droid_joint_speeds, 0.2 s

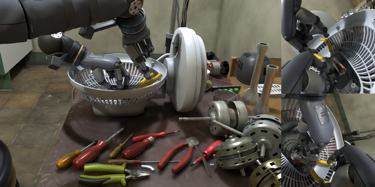R joints 79 6 -73 46 92 -63 -78, 695 24 122, 41 -2 -91, -22 97 -12, 30, tips 15 16 125, 15 78 125, 6 43 74, -10 40 66, -21 39 60. L joints 91 18 -123 97 -161 68 -68, 626 51 50, 39 5 -92, -92 1 -39, 0, tips 14 -39 123, 23 -48 125, 6 -57 125, -10 -41 60, -22 -40 54. Torso joints 350. Camera 666 -646 396, 3 89 -45, 100 -2 2

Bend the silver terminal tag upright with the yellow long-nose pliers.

[0.04, -0.02, -0.09, 0.12, -0.14, 0.04, 0.05, 0.65, 0.000, -0.011, 0.000, 0.000, 0.012, 0.000, 0.000, 0.000, 0.000, 0.000, 0.000, 0.000, 0.000, 0.000, 0.000, 0.00, 0.00, 0.00, 0.00, 0.00, 0.00, 0.00, 1.00, 0.000, 0.000, 0.000, 0.000, 0.000, 0.000, 0.000, 0.000, 0.000, 0.000, 0.000, 0.000, 0.000, 0.000, 0.000, 0.000]
